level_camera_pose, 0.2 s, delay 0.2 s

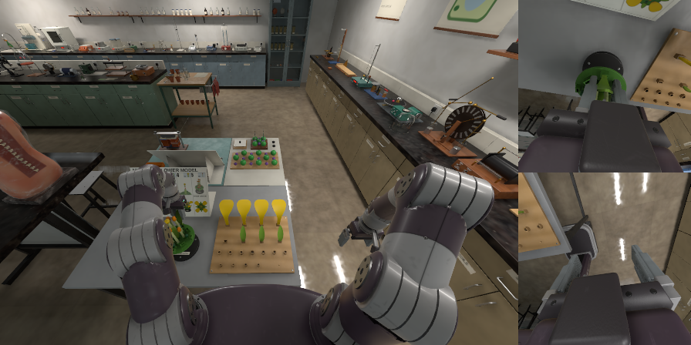R 374 670 292, 0 100 0, 100 0 0, 94. L -389 742 451, -1 99 -15, 100 2 1, 29. Base. Camera 900, 0 70 71, 100 0 0
R593668323500600500600500500094 L403686363499599485600502501029 B500500500

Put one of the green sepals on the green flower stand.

L403688363499599485600501501019
